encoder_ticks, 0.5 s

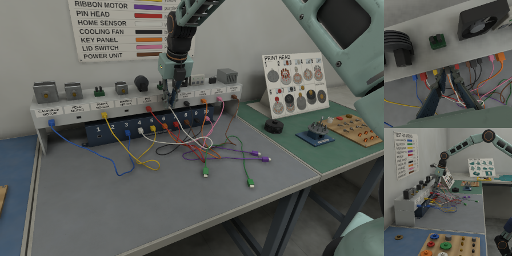R joints 16 51 3 69 -2 43 -1, 716 -179 939, 30 -7 -95, -22 -98 0, 15. Torso joints 372. Base. Camera 86 258 1263, 66 -58 -49, -63 -77 6
2233,2624,2077,2831,2023,2532,2039,15,372,0,0,2048

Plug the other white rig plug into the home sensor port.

2232,2623,2076,2832,2022,2537,2040,25,372,0,0,2048
